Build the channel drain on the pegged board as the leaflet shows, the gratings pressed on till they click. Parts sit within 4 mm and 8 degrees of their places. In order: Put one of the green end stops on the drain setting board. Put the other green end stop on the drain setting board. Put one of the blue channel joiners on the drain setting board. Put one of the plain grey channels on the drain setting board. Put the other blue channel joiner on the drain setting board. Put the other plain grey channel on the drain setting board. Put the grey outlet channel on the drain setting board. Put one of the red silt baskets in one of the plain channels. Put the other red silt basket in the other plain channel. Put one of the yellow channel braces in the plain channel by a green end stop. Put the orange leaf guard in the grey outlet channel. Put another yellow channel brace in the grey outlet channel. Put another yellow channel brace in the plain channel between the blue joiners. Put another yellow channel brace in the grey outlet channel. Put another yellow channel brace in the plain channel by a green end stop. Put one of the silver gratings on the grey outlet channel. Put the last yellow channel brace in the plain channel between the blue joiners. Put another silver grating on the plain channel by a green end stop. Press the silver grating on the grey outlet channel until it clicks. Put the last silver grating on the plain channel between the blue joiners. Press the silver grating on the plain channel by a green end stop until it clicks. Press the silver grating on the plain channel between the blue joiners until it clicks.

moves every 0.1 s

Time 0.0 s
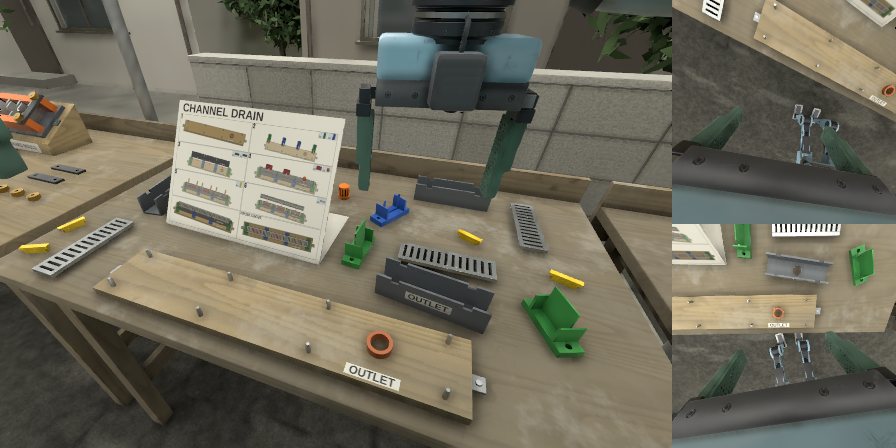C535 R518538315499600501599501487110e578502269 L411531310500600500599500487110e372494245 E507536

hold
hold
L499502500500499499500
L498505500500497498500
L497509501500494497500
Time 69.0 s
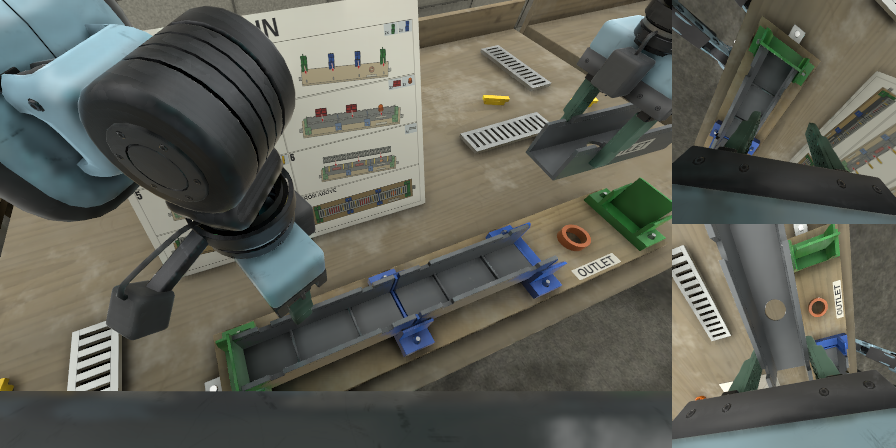C556 R576568322500600501531501405056e623519263 L478577279502600500431501573060e405533294 E500556

R496497450500496499500 L459492508500482500500
R496505453500497500500 L460492510500481500500
R498509462499497500500 L461492511500481500500e459496475
R498507476 L461493511500482500495e462496473
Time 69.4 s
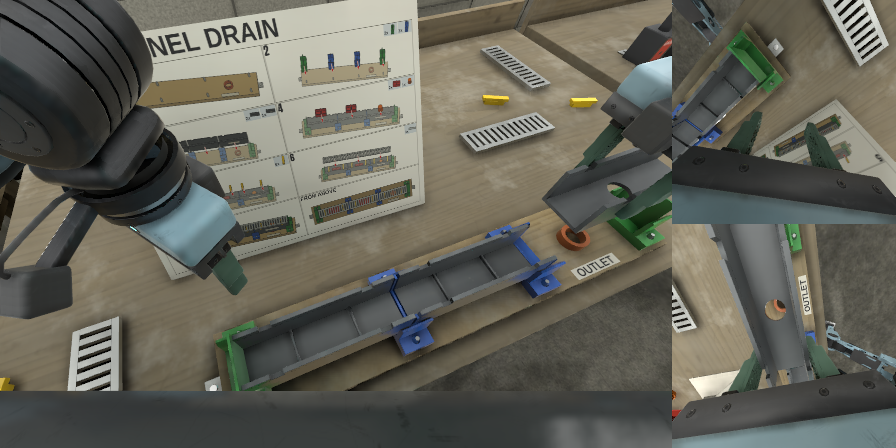C556 R574570304500600501536501407056e630522252 L460574283503600500414502550055e385533284 E500556

R499504488e503500494 L460495511500482499500e462499470
L458496511501481499500
L456496511501481500500
R500501500 L455499511500482500495
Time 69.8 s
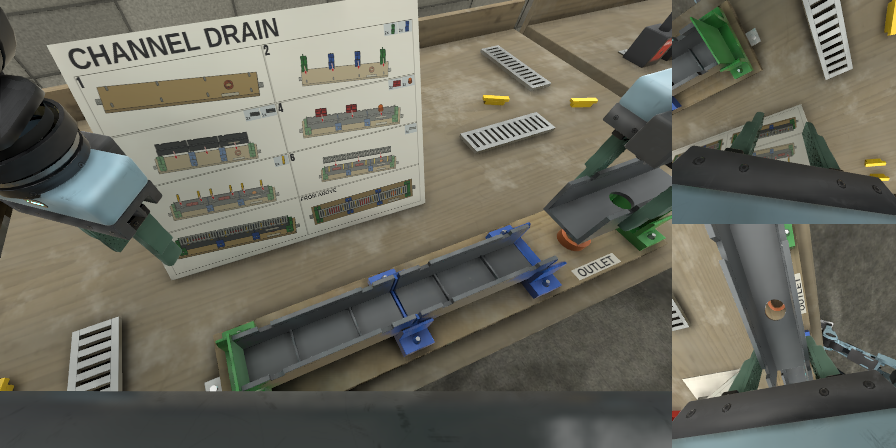C556 R574571302500600500536500407056e631522251 L444572287504600502404503527055e369533269 E500556

L453500512500482500500
L453502514500482500500
L454503516500481500500
L456504519500481500495
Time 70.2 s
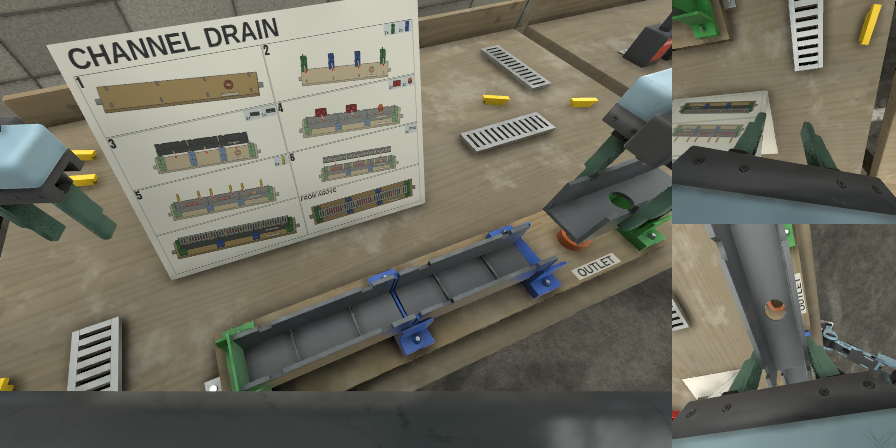C556 R574571302500600500536500407056e631522251 L421573295504600502400504495045e357536253 E500556

L458506523500482500500
L462507527500482500500e494501487
L467508532500481500500e498500496
L473509537500481500495e504501509
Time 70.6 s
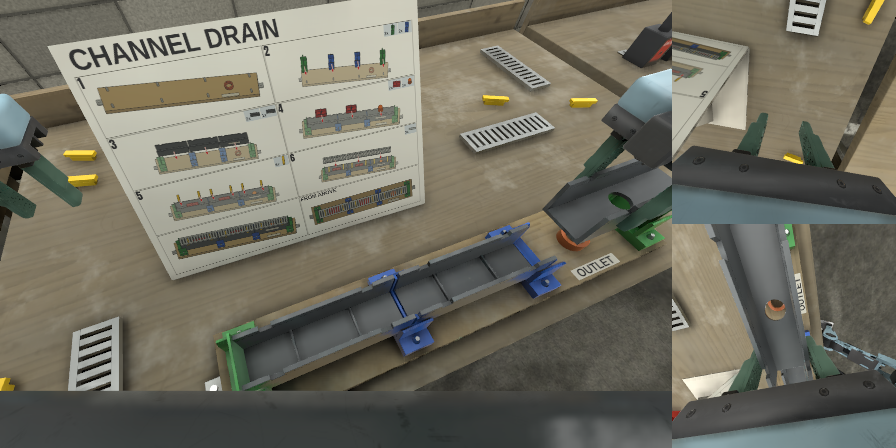C556 R574571302500600501536500407056e631522251 L407576305504600503405505471045e355538247 E500556

L480511541500482500500e508503518
L486510546500482501500e513502527
L492510548500481501500e517502532
L498510551500481501495e522502537
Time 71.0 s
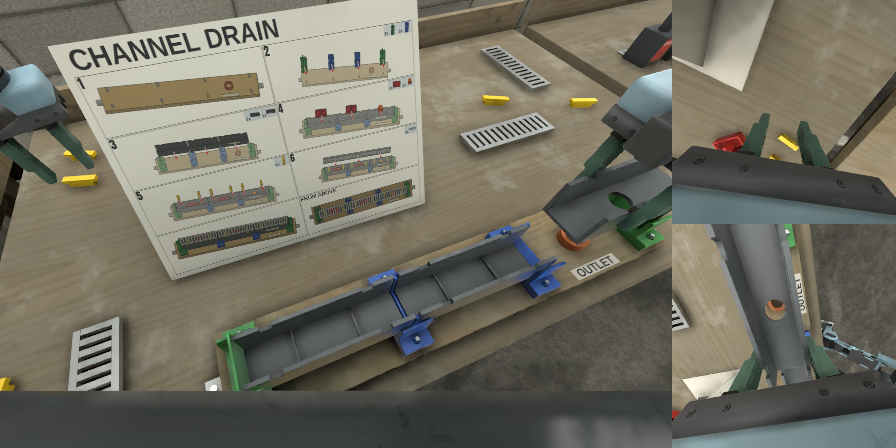C556 R574571302500600500536500407056e631522251 L399581327503600503419504442035e360539258 E500556

L502510552499482501500e527501540
L504509552499482501497e531501540
L504508550500482501500e534501539
L504508547500482501500e536499536
